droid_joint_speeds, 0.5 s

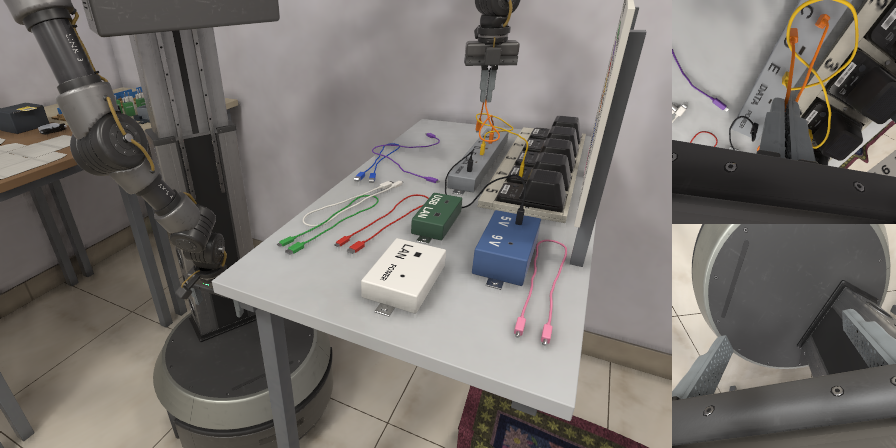R joints 21 -3 -123 38 -27 -16 8, 130 -71 506, -20 6 -98, -76 -64 11, 110. L joints 65 86 -81 104 -75 -5 64, 343 590 975, 0 0 -100, 67 74 0, 2. Torso joints 856. Base. Camera 1084 -253 1239, -76 43 -48, 51 86 -4

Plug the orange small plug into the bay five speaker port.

[0.00, 0.00, 0.00, 0.00, 0.00, 0.00, 0.00, 0.00, 0.00, 0.00, 0.00, 0.01, -0.01, 0.00, 0.00, 1.00, 0.000, 0.000, 0.000, 0.000]
